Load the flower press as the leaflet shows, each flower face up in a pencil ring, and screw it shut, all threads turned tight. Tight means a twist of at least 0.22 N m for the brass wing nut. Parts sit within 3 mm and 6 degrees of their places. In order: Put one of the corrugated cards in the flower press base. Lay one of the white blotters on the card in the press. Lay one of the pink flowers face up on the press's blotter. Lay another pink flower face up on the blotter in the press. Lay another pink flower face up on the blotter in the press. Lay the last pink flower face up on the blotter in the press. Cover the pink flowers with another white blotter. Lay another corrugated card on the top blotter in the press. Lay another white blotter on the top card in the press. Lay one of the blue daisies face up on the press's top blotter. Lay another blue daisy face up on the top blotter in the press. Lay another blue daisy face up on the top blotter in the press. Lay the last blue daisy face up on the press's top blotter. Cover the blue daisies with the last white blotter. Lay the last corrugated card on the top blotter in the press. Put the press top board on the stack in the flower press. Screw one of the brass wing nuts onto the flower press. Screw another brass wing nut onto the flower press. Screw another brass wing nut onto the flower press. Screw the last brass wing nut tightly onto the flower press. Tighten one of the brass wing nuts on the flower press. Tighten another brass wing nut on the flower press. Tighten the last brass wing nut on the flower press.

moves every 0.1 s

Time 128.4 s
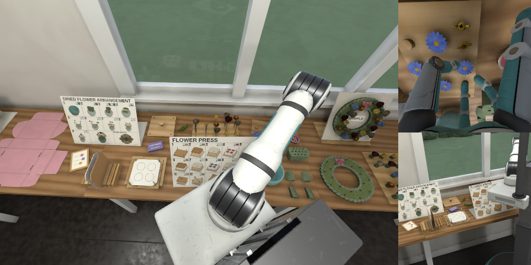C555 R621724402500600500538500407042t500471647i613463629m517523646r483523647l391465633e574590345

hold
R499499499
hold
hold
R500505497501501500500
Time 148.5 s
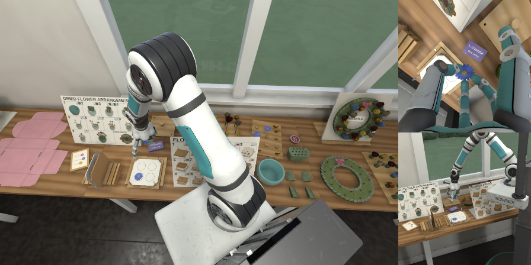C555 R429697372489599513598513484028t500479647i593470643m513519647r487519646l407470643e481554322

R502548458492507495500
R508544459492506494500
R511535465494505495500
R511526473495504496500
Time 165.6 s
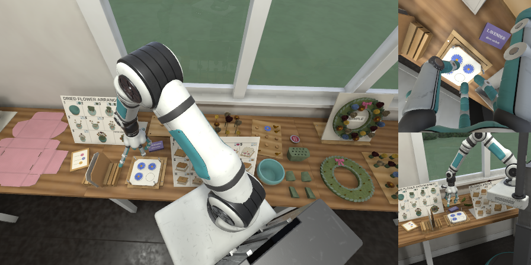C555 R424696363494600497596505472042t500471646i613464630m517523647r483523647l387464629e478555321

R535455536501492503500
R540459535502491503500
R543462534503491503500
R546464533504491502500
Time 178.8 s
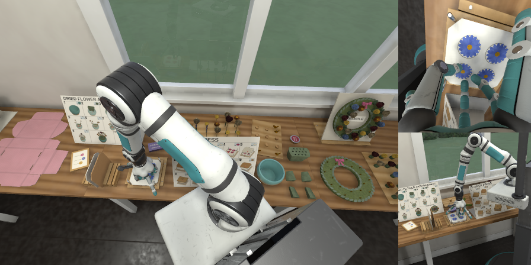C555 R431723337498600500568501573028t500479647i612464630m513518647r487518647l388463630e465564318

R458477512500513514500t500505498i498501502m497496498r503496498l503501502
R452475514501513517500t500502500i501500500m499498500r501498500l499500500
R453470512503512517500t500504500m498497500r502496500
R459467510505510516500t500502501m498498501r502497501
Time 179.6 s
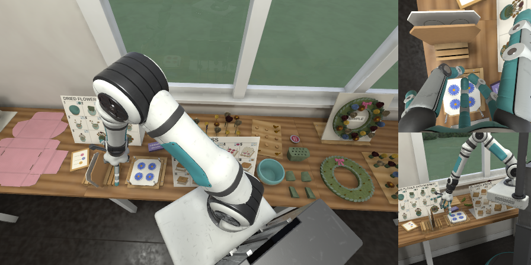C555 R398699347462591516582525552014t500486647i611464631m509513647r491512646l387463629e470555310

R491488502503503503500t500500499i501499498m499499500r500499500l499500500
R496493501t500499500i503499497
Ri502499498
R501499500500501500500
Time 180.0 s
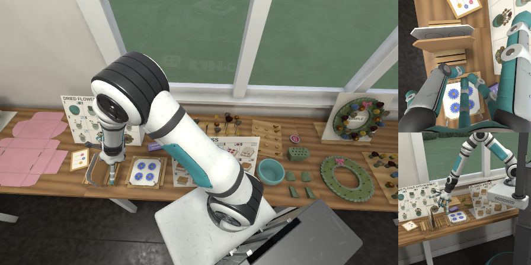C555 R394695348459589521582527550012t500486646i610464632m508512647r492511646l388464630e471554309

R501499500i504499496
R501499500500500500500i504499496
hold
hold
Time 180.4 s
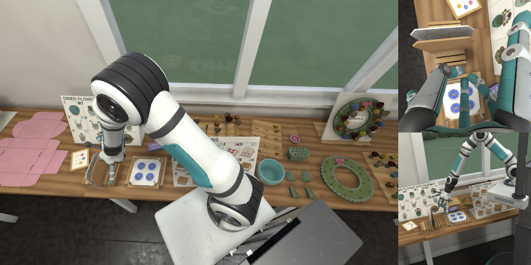C555 R394695348458589521583527549012t500486646i610464632m508512647r492511646l388464630e470554309

R494495488498508504500
R486490477496515507500
R483490478498513505500
R485493487501508502500
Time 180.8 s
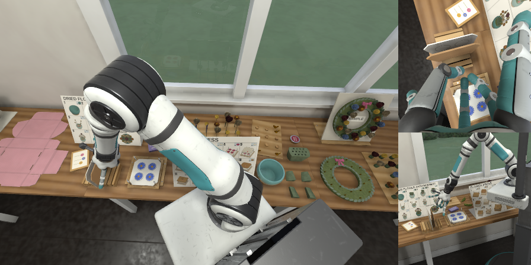C555 R388692342456586525587534536012t500486646i610464632m508512647r492511646l388464630e469553304

R486494491503506501500
R486494491503506501500
R486494490503506501500
R486494491503505501500
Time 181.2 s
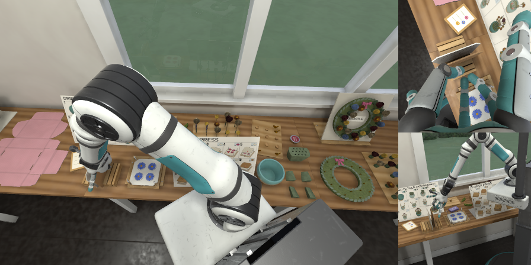C555 R382690338457585532590534529012t500486646i610464632m508512647r492511646l388464630e466555300

R485492494503506499500
R484491497504508496500
R485491497505508494500
R485491497505508494500
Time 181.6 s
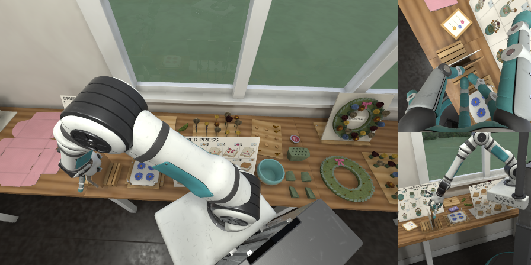C555 R375687336466584541594528521012t500486646i610464632m508512647r492511646l388464630e462557296

R484493501502509493500
R483499505497511491500
R483503508493512489500
R488507510491510487500
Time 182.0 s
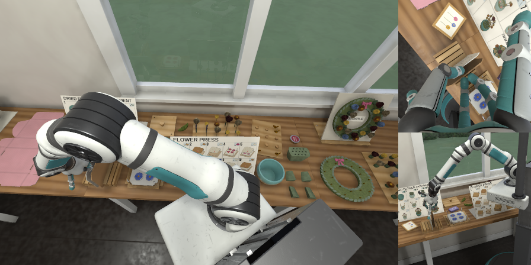C555 R367686338484589543599515506012t500486646i610464632m508512647r492511646l388464630e455565296

R494512512490508486500
R499511509493505490500
R501504503497502496500
hold
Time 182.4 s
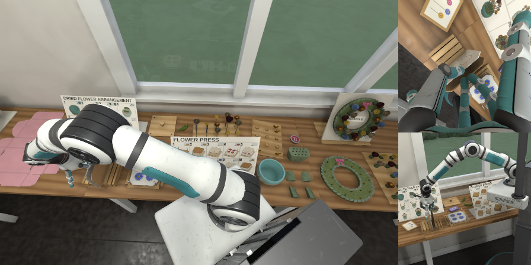C555 R366691341501594534600500497012t500486646i610464632m508512647r492511646l388464630e450575300

hold
hold
hold
hold
hold
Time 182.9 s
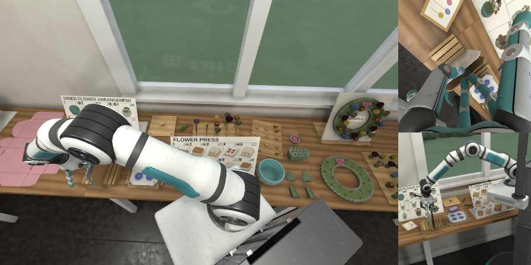C555 R366691341501594534600500497012t500486646i610464632m508512647r492511646l388464630e449575300

R502508500
R502516500
R501519500
R501516500500500500500
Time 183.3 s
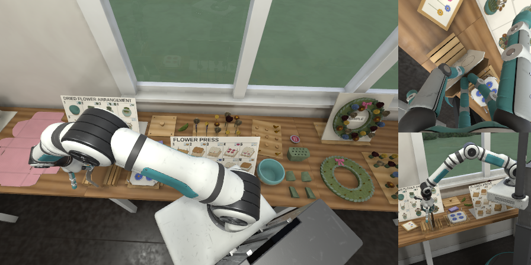C555 R366698342501594534600500497012t500486646i610464632m508512647r492511646l388464630e448579300

R502510500
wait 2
Rr498504502
Rt500501500i502499498m499498500r499503502
Rt500504500m497496500r501499502
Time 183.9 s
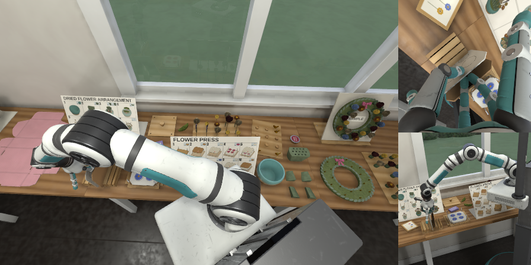C555 R366699342501594534600500497010t500486646i610464632m508512647r493508645l388464630e447580301

R503501499m497495500
Rt500504500m496495499r501500501
R502500500t500504500m495494501r499503500
Rt500501500m495494501r501500500
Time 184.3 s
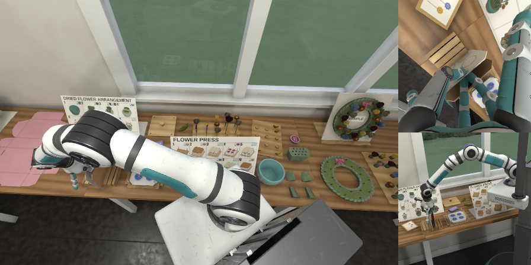C555 R366699342501594534600500497003t500490647i611464631m507508649r494507646l388464630e447580301

R502497500t500505497i501500499m495495495r504496498l501500500
R502485499t500509493i498501502m493491490r507492495l503501503
R501471498t500513491i495502504m491490488r509491492l506502505
R497464489500504502500i493502505r508491493l506502505
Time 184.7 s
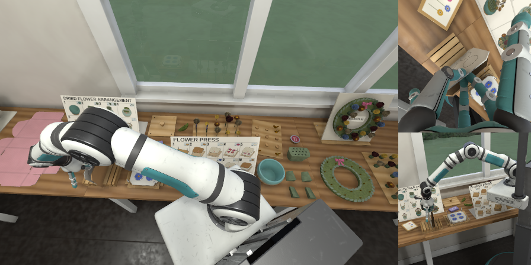C555 R366694341501594534600500497000t500492645i608465634m506506647r494505646l392465634e449577300

R492466477499509505500t500512493i494502505m491490492r508491493l506502505
R487476460497515508500i494502504l506502504
R485486445496519510500i494502504l504501503
R489494437497521509500
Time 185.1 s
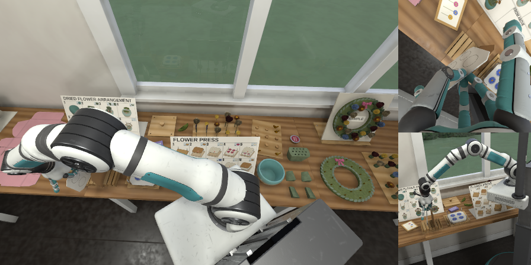C555 R362684329498595531598509480000t500492645i601467639m506506647r494505646l400468640e450572293

R497498436499522507500i494502504m490490491
R510504439502522504500
R523509445507522501500
R536511465513520499500
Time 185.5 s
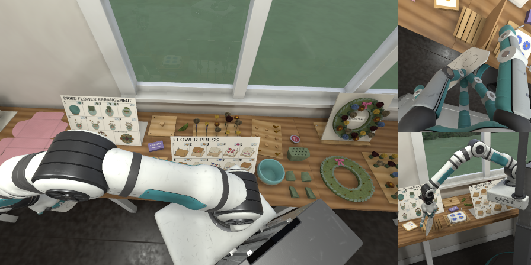C555 R364685299502594535583518447000t500492645i594469643m506506647r494505646l400468640e450571280

R545510487519518497500
R548505510522517497500
R548500524523516499500
R546495532523516501500
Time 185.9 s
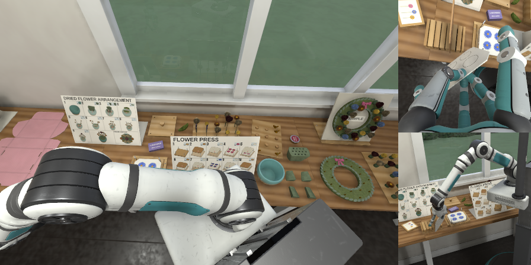C555 R384688302516579560568535436000t500492645i594469644m506506647r494505646l400467640e451571274

R545493533522517504500
R543495530521518507500
R542498525519518509500
R540502519518518511500
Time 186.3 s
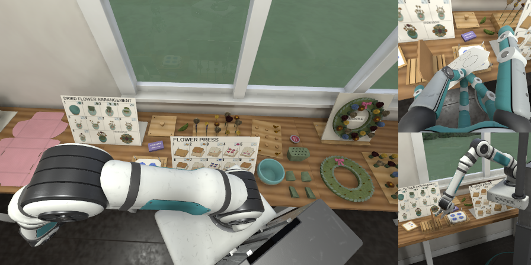C555 R402685314527560575546560435000t500492645i594469644m506506647r494505646l400467640e451569274

R539507514517518513500
R537514511517517515500
R535521510516516516500m491490492r509490493
R530528512515514515500
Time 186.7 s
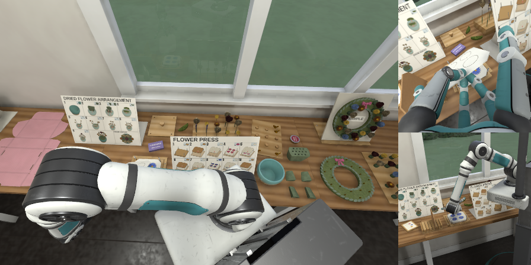C555 R418691320535547581515582445000t500492645i594469644m506506647r494505646l400467640e448573275

R524532513512511514500
R514532511507506509500
R506527507
R502515504
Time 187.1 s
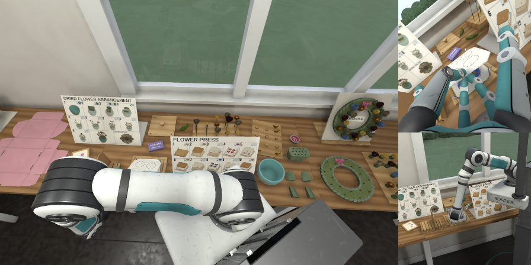C555 R425704324538542582498589455000t500492646i594469644m506506647r495505646l400467640e443584276

R501504501
hold
hold
hold
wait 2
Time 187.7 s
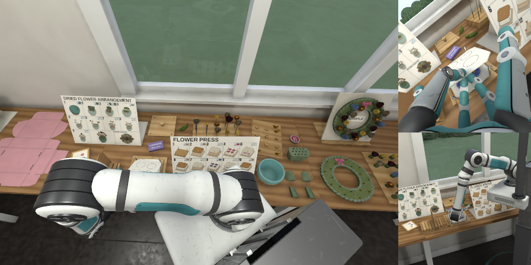C555 R425706325538543582498589455000t500492646i594469644m506506647r495505646l400467640e442585276

R501506508501494503500r509489491
R502513515501489505500
R503516514501492503500
R502515508501496501500t500508495m493492494r507492494
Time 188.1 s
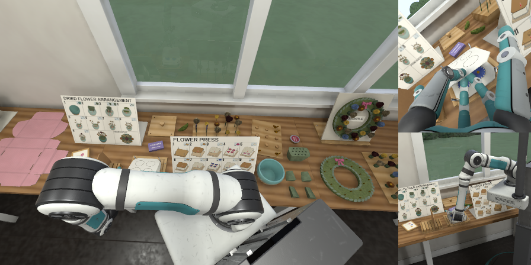C555 R424710329528543586499590455000t500492646i594469644m506506647r495505646l400467640e441587277

R501510504t500503498m497497498r502497498
Rt500499500m500501500r500501500
Rm500501500r500501500
Rm500501500r500501500
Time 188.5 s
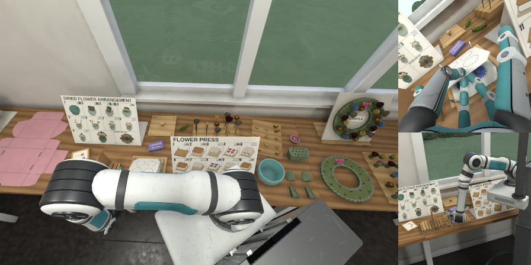C555 R425713330526543587500590456004t500490646i594469644m508507648r494507647l400467640e440589278

Rt500500499m500501499r500501499
R501501499t500497499m501502499r498502499
R501508497
R501515495t500497500i501500499m501502500l499500499
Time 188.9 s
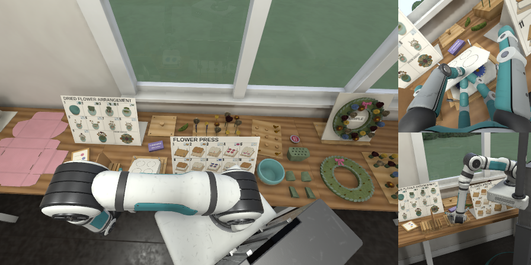C555 R424716330526543587500590456008t500487645i594470644m508509647r492508645l400467640e440591277

R501518494t500499501i506498496m501503500r499502501l496499497
R501518493t500500501m501502500
R501514492499500501500
R501510490t500501500
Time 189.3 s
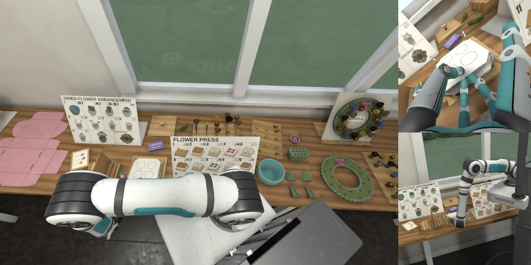C555 R425722327526543586500590456011t500487646i599468640m509511647r492510646l399467639e438598275

R500506489i502499499l497499497
R501504487
R500504485
R500504485t500499500i504499497r500501500
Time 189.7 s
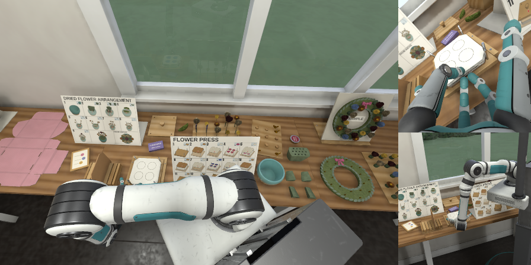C555 R424725321526543586499589455010t500488646i601467639m509511647r492510646l400468640e438600271

R501502490i506498495m499500500l489496491
Ri509497493l490497492
Ri507498494r500501500l492497494
Ri506498495l496499497
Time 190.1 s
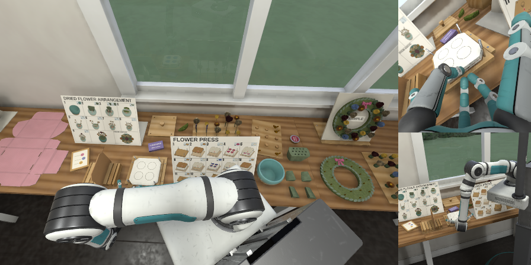C555 R424726319526543586499589455011t500487646i610464632m509511647r492511646l392465633e438601269

R500497500l496499496
R499487497499499499500t500499501l496499496
R495476494498497497500i501500499
R485473495494491493500l498499498
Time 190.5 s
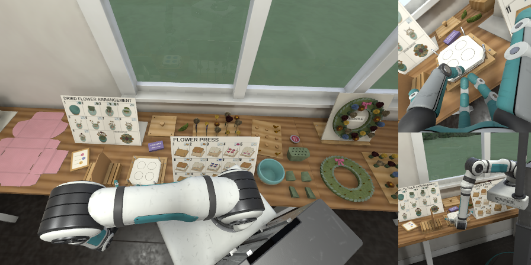C555 R422719317524545586504588453012t500486647i612464630m509511647r492511646l391465633e439596269

R476476498490485488500
R471477500488481486500
R471478501489480485500l496499496
R471479503489481485500
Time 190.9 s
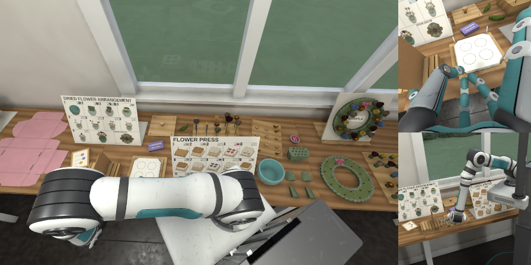C555 R410711317513554583532577445012t500486647i613464629m509511647r492511646l391465633e443584271

R472481505488482485500
R473483507486483485500
R474484509485483485500
R473484512484483486500
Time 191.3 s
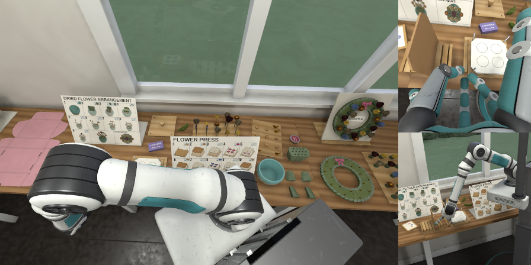C555 R396704320506570571566551444012t500486647i613464629m509511647r492511646l391465633e448574277

R473482514484482488500
R474479516484482489500
R476477517483481490500
R478476518484480491500
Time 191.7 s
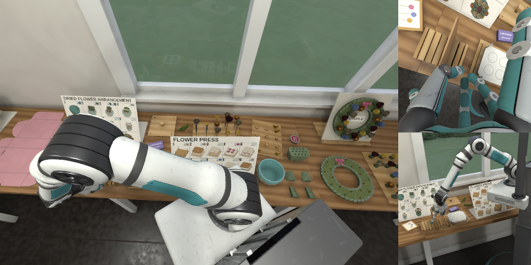C555 R385695327502585553586526456012t500486647i613464629m509511647r492511646l391465633e452568287

R480476520486480491500
R481481522488479490500
R483489523490478490500
R484497524492478491500
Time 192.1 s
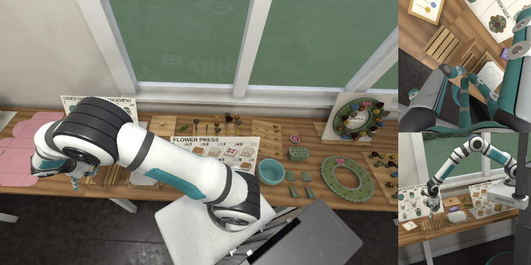C555 R377689335501592539597508478012t500486647i613464629m509511647r492511646l391465633e454566295

R486503524495481492500
R492503516498488495500
hold
R501498500
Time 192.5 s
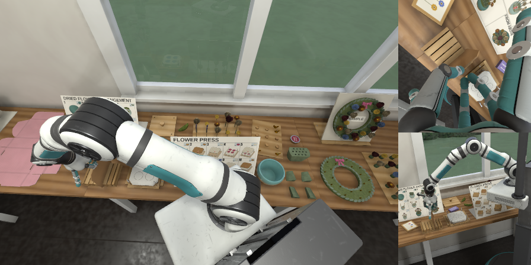C555 R373691341501594535600500497012t500486647i613464629m509511647r492511646l391465633e452571300

hold
hold
hold
hold
R502508499499500500500
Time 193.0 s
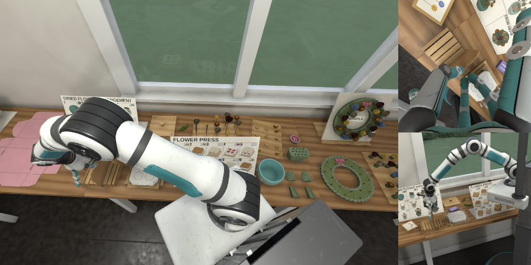C555 R373691342501594535600500497012t500486647i613464629m509511647r492511646l391465633e452571300

R502516498
R502519499
R501517499
R501510500
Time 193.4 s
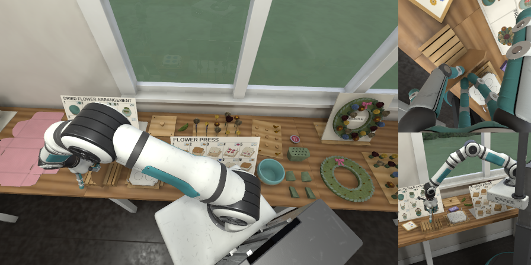C555 R373699341501594534600500496012t500486647i613464629m509511647r492511646l391465633e450575300

hold
hold
R502498499
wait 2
R502500500t500504500m497497500r502498500
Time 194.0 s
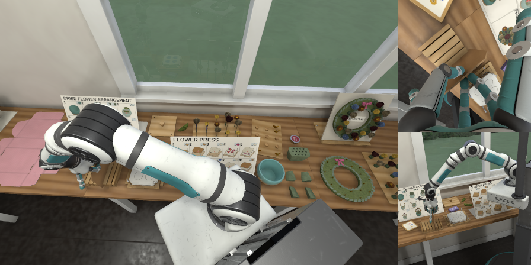C555 R373699341501594534600500497012t500486647i613464629m509511647r492511646l391465633e449576301

Rt500506500m496496500r503496500
Rt500506500m496496500
Rt500506500m496495501r503496500
R501499499t500501499m497496501r505495501
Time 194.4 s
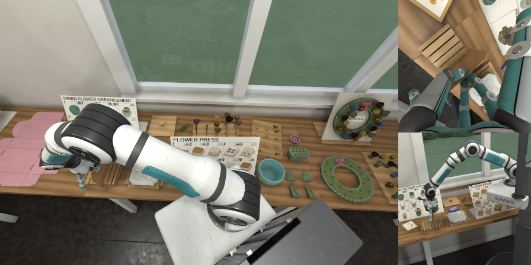C555 R373700341501594534600500497004t500491648i613464629m506508649r493509648l391465633e449576301

R501497499t500504497m497496497r503497498
R501485500t500510494i496501503m494492493r506494494l498499498
R502471500t500515491i494502505m491489490r508491491l501500501
R505464501504501501500t500516491i494502505m490488490r509490491l504501504
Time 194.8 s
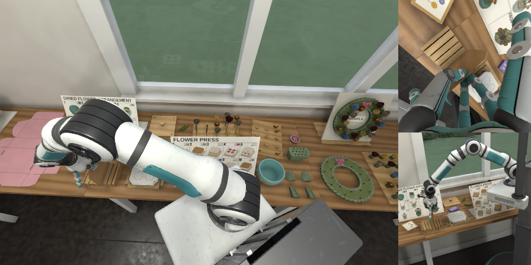C555 R373694341501594534600500497002t500492647i609465632m506507648r494508647l392465634e451572300

R508465503510504501500t500514491i494502505r509489491l506502504
R514474505515510502500i494502505l506502504
R519484507518515505500i494502504l506502504
R524491508517519509500i494502504l506502504
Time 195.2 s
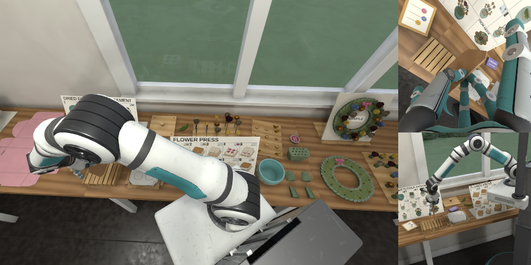C555 R379682344504584554598508480001t500493646i601467638m506507648r494507647l400468639e455565296

R529494508514521511500i494502504l507502504
R532497507511522512500i493502504l507502504
R533501505508523512500i493502504l506502503
R531503502507524513500i493502504l505502503
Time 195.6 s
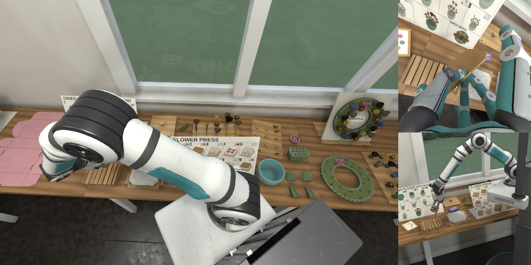C555 R393681348509576564583530452001t500493646i594469643m506507648r494507647l408470644e458562294

R530504499507524514500
R528505495508522514500
R526506491510521514500
R525507485511521514500
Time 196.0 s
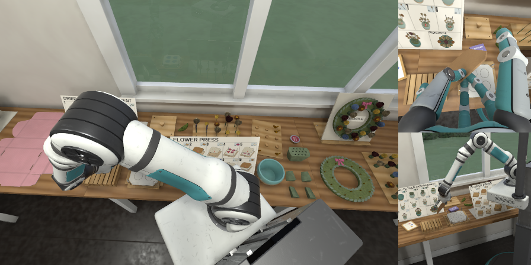C555 R404684345515570570555553435001t500493646i590471645m506507648r494507647l410471645e458561292

R524508481512520515500
R524510477514519515500
R524512473515519514500
R525514470516519512500
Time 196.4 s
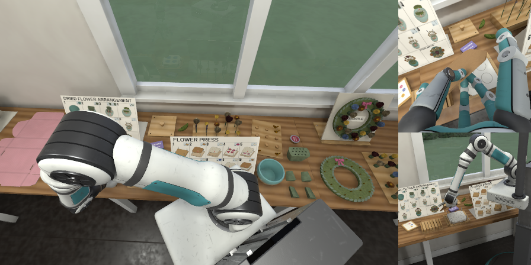C555 R414689335523558578522575438001t500493646i590471645m506507648r494507647l410471645e455564285

R525517469517519511500
R523524470516518509500
R520529472514517506500
R512530482508511503500
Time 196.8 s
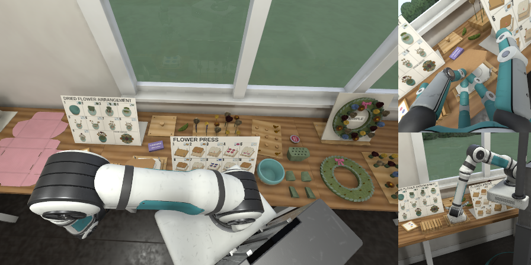C555 R423699323537543582499589454001t500493646i590471645m506507648r494508647l410471645e446578276

R505527494503504501500
R503516500
hold
hold
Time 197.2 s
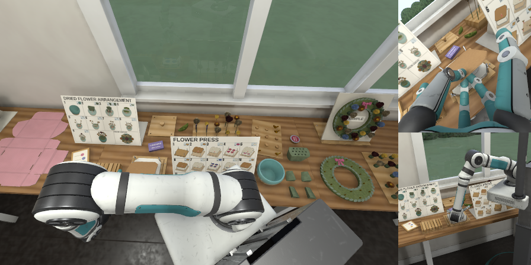C555 R424705322538543582498589455001t500493646i590471645m506507648r494507647l410471645e442585275

hold
hold
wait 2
R502503508500501501500
R502506515
